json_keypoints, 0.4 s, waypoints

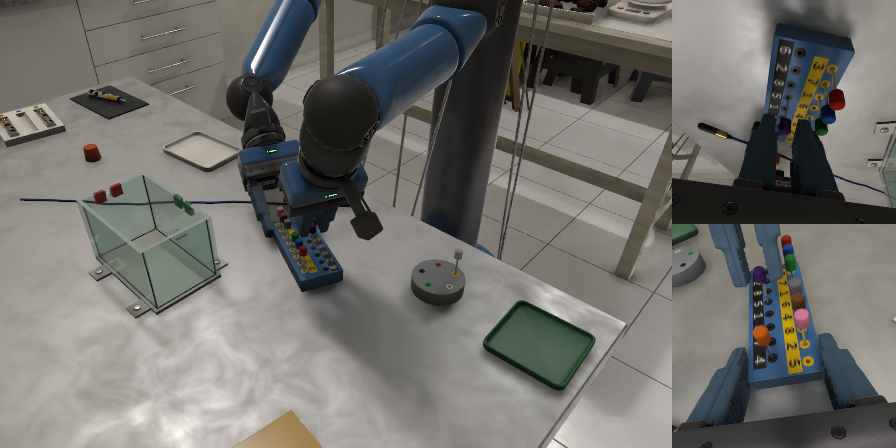R 518 228 842, 20 82 -53, 97 -24 0, 60. L 525 297 885, -10 -43 -90, 97 -24 0, 17. Camera 855 800 1321, -48 -65 -59, -81 59 0
{"right": {"points": [493.1, 129.2, 905.9, 478.9, 237.4, 841.8, 556.4, 218.2, 842.0]}, "left": {"points": [537.8, 348.1, 992.4, 543.4, 292.7, 884.5, 507.2, 301.4, 884.5]}}

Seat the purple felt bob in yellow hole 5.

{"right": {"points": [492.9, 129.0, 906.0, 483.7, 236.1, 842.4, 551.4, 219.4, 842.6]}, "left": {"points": [537.8, 348.2, 994.9, 535.3, 294.8, 887.0, 515.8, 299.5, 887.0]}}
